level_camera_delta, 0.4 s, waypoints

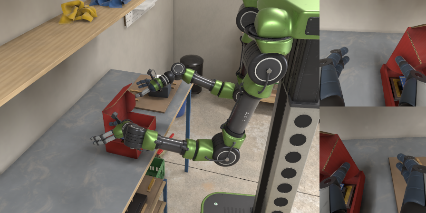R -140 851 1430, -88 42 21, 23 0 97, 109, tips 0 -63 146, 12 63 147, -12 63 147. L -261 852 1091, -81 42 40, 44 0 90, 109, tips 0 63 145, 12 -63 146, -12 -63 147. Base. Camera 1026, -1 55 83, 100 2 0

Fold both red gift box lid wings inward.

R502500544500500500504t500497499i500500500m500500500 L475500465500501500503t500504499i500500500m500500500 B500500500
